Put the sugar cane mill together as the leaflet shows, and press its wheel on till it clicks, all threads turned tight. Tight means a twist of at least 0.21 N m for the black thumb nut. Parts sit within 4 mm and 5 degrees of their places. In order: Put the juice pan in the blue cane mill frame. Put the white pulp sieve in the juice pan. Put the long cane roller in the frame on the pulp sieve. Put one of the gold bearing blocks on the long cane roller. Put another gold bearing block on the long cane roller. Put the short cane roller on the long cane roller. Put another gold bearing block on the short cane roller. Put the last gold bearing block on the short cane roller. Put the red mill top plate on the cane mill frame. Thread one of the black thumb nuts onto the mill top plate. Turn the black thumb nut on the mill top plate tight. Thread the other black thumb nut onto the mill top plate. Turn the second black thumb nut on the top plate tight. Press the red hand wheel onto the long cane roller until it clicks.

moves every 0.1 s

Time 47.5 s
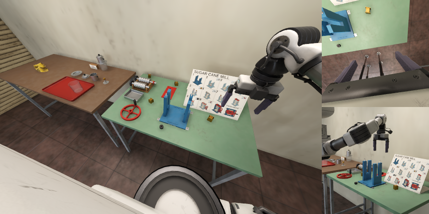C547 R578580323500600500595500469110e591546237

hold
B501502502
B504509506
B508518513
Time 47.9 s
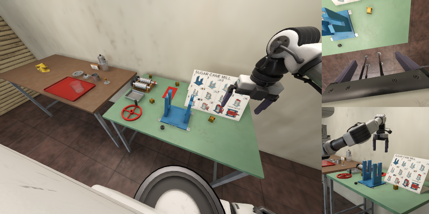C547 R578580323500600500595500469110e591546236

B512527519
B516534524
B518539526
B518540528
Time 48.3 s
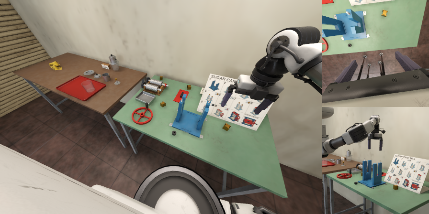C547 R578580323500600500595500469110e593546234

B517539527
B515535525
B512529520
B509520515
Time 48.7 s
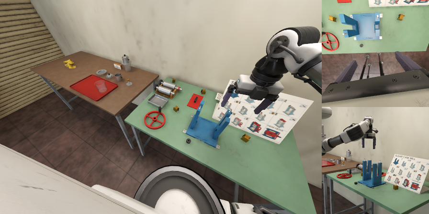C547 R578580323500600500595500469110e592545235

B505511508
hold
hold
hold
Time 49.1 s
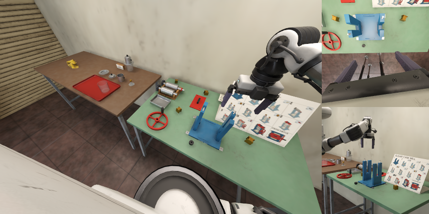C547 R578580323500600500595500469110e590546237

hold
hold
hold
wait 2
B501505500
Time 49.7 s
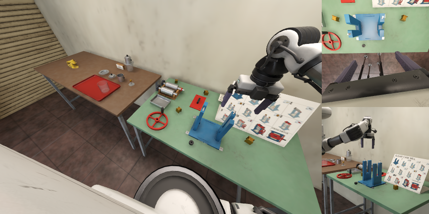C547 R578580323500600500595500469110e591546237

B503514501
B505524501
B507531502
B508536502
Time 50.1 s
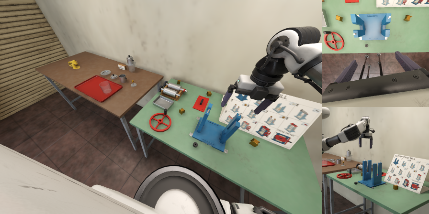C547 R578580323500600500595500469110e591546237

B509537502
B508534502
B507528502
B504520501
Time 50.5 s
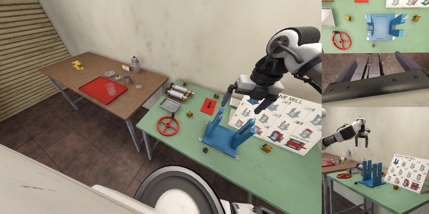C547 R578580323500600500595500469110e590545237

B502510500
hold
hold
hold
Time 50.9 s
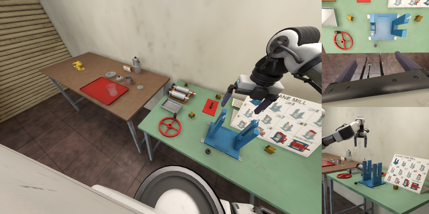C547 R578580323500600500595500469110e590546237

hold
hold
hold
hold
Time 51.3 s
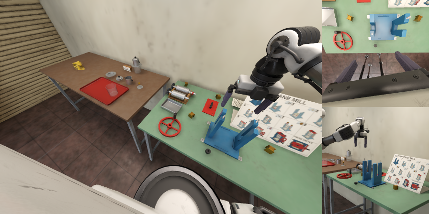C547 R578580323500600500595500469110e591546237

R494506508500501500460
R486513518500502500460
R477522531500502500460
R470528539500503500460
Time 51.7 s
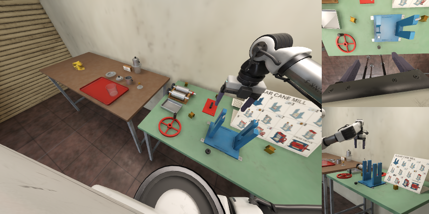C547 R572586332500600500594500467084e591546243

R466532545500504500460
R464534547500505500460
R463535549501504500471
R463535549501504500500
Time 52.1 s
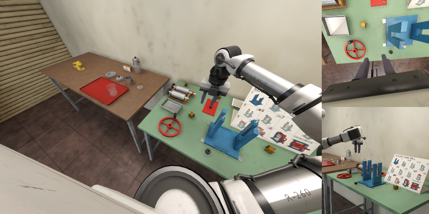C547 R557600351500600500592500461036e591549264

R463535549501504500500
R463534549500505500500
R463534549500505500500
R463535549501504500500
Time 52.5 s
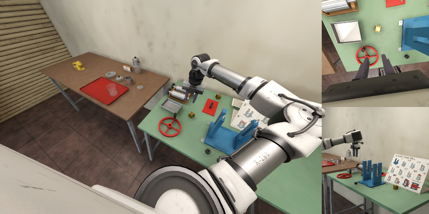C547 R542614370500600499589500455036e585554287

R463535549501504500500
R463535549501505500500
R464534549501505500500
R464535549501504500500
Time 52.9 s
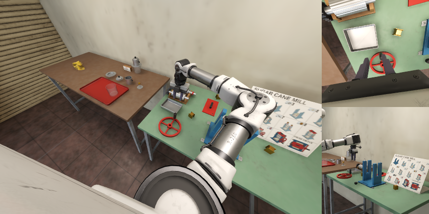C547 R527628390500600499586500449036e572562308

R464535549501504500500
R464535549501504500500
R466532546501504500500
R470529540501504500500
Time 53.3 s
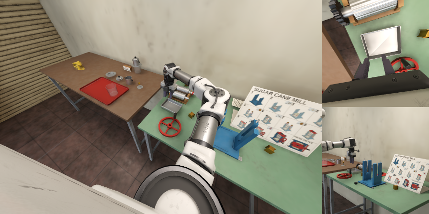C547 R512641408500600499583500445036e553572325

R478522531501503500500
R485515521501502500500
R493507511
R498502504
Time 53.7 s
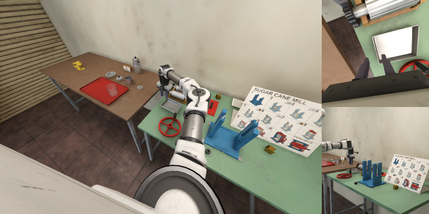C547 R506647416500600500582500443036e540577332

hold
hold
hold
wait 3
R501512500
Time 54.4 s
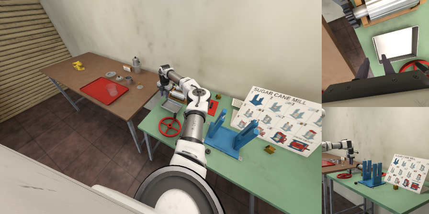C547 R507646416500600500582500443036e540577332

R501524499500499500500
R501533498
R501532499500499500500
R501528499
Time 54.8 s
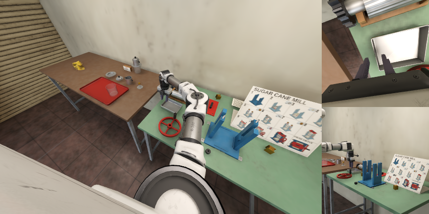C547 R507657415500600500583500444036e539583332

R500523500
R500513500
R500505500
R500500500
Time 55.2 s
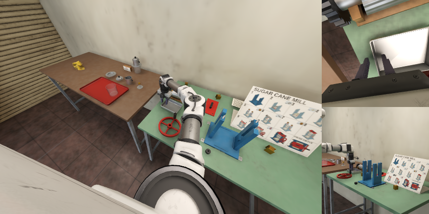C547 R507664415500600500583500444036e538586332

R500500500500500500464
hold
hold
hold
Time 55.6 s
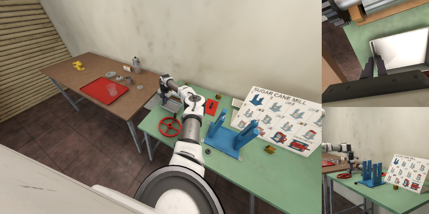C547 R507664415500600500583500444004e538586332

hold
hold
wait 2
R500487499
R503474498500501500500
